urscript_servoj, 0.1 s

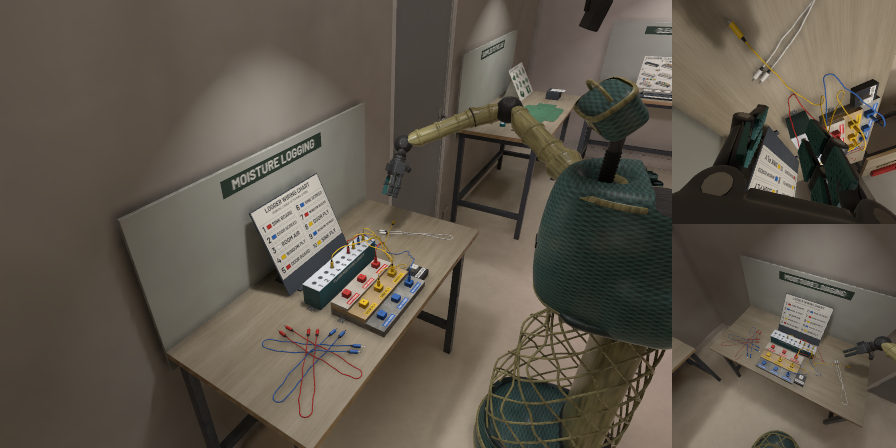R joints 121 50 45 88 -42 -55 -23, 835 -325 230, 11 47 -88, -62 72 31, 52. Torso joints 728. Base. Camera 300 1427 1166, 37 -77 -52, -91 -40 -5
servoj([2.1121, 0.8799, 0.7794, 1.5397, -0.7414, -0.9632, -0.3976])
rq_move(137)
set_torso([0.728])
set_base([0.000, 0.000, 0.0000])

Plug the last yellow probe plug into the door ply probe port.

servoj([2.1231, 0.7900, 0.7349, 1.4807, -0.8229, -1.0840, -0.4906])
set_base([0.000, 0.000, 0.0003])
